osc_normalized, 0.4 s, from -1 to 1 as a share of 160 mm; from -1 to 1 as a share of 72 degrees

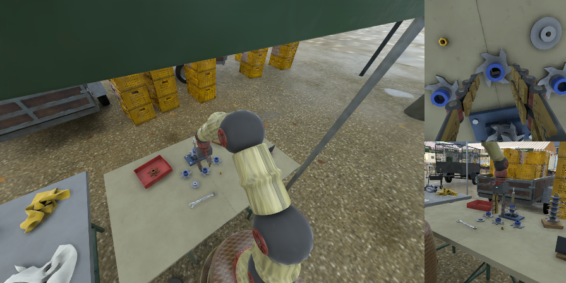R 602 82 70, 1 0 -100, -18 98 0, 50. Base. Camera 57 172 859, 68 -18 -71, -25 -97 0

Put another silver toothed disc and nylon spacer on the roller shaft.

[-0.002, 0.001, -0.027, 0.000, 0.004, 0.000, 0.24, 0.000, 0.000, 0.000]
